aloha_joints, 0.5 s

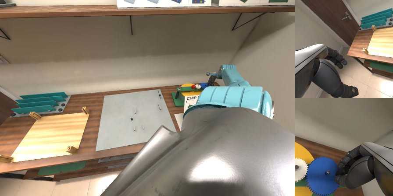R joints -28 58 56 44 49 -46 11, 104 -875 185, 1 -3 -100, 26 -96 3, 15, tips 15 32 124, 24 62 125, 6 62 125. L joints 47 71 -14 122 65 -102 45, 412 401 463, 0 0 -100, -97 -26 0, 60, tips 15 -9 125, 23 -84 126, 7 -85 126. Torso joints 498. Base. Head -49 48. Camera 74 -59 704, 45 -51 -74, -75 -66 0
[0.823, 1.238, -0.242, 2.122, 1.128, -1.775, 0.790, 0.63, 0.015, -0.009, 0.125, 0.023, -0.084, 0.126, 0.007, -0.085, 0.126, -0.490, 1.018, 0.976, 0.763, 0.855, -0.805, 0.188, 0.16, 0.015, 0.032, 0.124, 0.024, 0.062, 0.125, 0.006, 0.062, 0.125, 0.498, 0.000, 0.000, 0.000, -0.847, 0.831]

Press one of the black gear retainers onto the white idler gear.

[0.825, 1.237, -0.243, 2.122, 1.127, -1.777, 0.790, 0.63, 0.015, -0.009, 0.125, 0.023, -0.083, 0.125, 0.007, -0.085, 0.126, -0.697, 0.925, 1.117, 1.199, 0.826, -0.988, 0.329, 0.27, 0.015, 0.025, 0.124, 0.024, 0.069, 0.125, 0.006, 0.069, 0.125, 0.498, 0.000, 0.000, 0.000, -0.847, 0.831]
